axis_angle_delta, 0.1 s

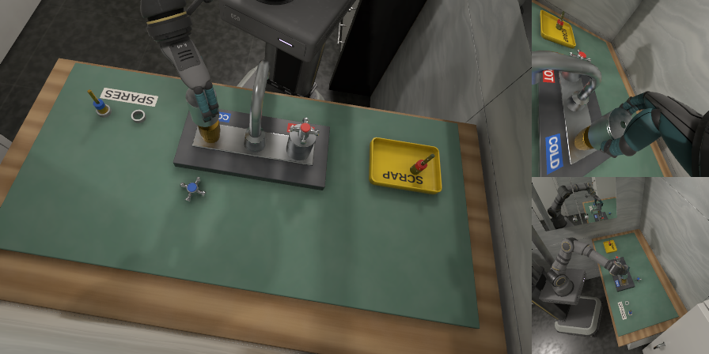R 514 120 161, 0 0 -100, 53 85 0, 47, tips 13 9 105, 20 68 105, 5 69 105. Base. Camera 752 372 616, -35 -16 -92, -53 85 5

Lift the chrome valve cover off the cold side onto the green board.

position: 2.4 -1.0 1.6; rotation: -0.03 -0.01 -1.00 1.5; gripper: 3.2; thumb: 0.1 1.3 -0.2; index: -0.1 -0.7 -0.1; middle: 0.0 -0.8 -0.2
base: 0.0 0.0 0.0
